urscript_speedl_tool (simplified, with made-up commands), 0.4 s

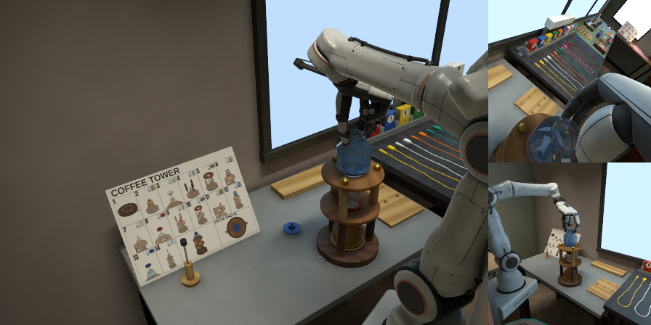R 259 538 1000, 0 100 0, 78 0 63, 49, tips 21 30 177, 33 100 178, 9 100 178, -15 61 80, -31 59 72. Base. Camera 935, -4 52 85, 100 7 0

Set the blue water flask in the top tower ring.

speedl(in_tool([0.000, 0.000, 0.022, 0.00, -0.01, 0.00]), a=5)
rq_move(191)
set_thumb([0.000, 0.000, 0.000])
set_index([0.000, 0.000, 0.000])
set_middle([0.000, 0.000, 0.000])
set_ring([0.000, 0.000, 0.000])
set_little([0.000, 0.000, 0.000])
set_base([0.000, 0.000, 0.000])
